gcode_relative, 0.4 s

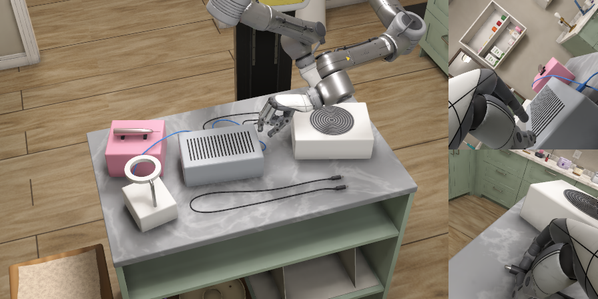R 444 138 1, -5 26 -96, 95 30 3, 0, tips 18 40 121, 20 61 122, 7 47 76, -11 44 67. L 701 -100 132, 24 -53 -81, 9 85 -52, 6, tips 16 -34 134, 17 -66 135, 7 -47 80, -11 -43 71. Base. Camera 2025 -300 1338, -72 4 -69, 8 100 -3

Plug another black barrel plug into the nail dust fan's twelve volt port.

T1 G91 G1 X0.0 Y0.0 Z0.0 A0.0 B0.0 C0.0 S0.1
T1 M100 (middle) 0.0 0.0 -3.8
T1 M100 (ring) 0.0 1.0 -2.7
